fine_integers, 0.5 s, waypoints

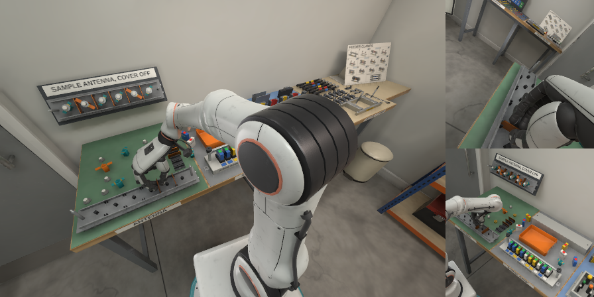R 438 258 58, -2 4 -100, -12 99 4, 7, tips 21 53 177, 34 81 178, 9 81 178, -14 59 84, -31 57 76. Base. Camera 18 131 611, 67 -23 -71, -32 -95 0
43846,25817,5760,1910,-31190,-572,702,2116,5266,17656,3424,8094,17807,935,8101,17769,-1417,5911,8391,-3116,5715,7600,0,0,0

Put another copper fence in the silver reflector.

48178,23816,9714,-4219,-31138,-799,679,2135,5282,17658,3423,8077,17810,939,8118,17765,-1415,5763,9256,-3051,5642,8233,-8,20,1
